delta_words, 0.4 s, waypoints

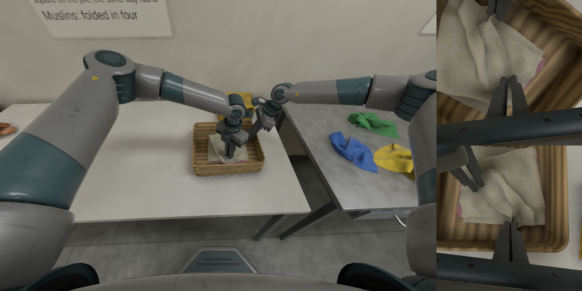R 144 531 510, -38 93 0, 2 1 100, 2. L 52 551 422, -1 100 0, 72 0 -70, 9. Base. Head 0 49. Camera 575, 0 75 66, 100 0 0

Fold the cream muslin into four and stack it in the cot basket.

R right 0 close 1 L right 4 down 1 near 4 close 4 B500500500 E500499
